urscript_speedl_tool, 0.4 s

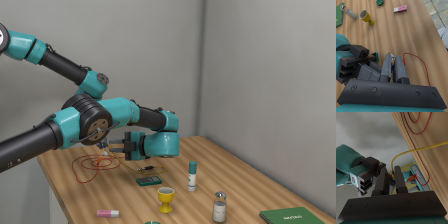R -159 543 1610, -93 15 32, 6 96 -28, 16. L -199 522 1574, 37 63 -68, -88 47 -4, 8. Camera 653, 1 25 97, 100 -4 0

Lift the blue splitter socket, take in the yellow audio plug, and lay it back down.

speedl(in_tool([0.001, -0.006, -0.082, -0.39, 0.32, 0.14]), a=5) # right
rq_move(213) # right
speedl(in_tool([-0.007, -0.011, 0.009, 0.04, -0.12, -0.23]), a=5) # left
rq_move(254) # left
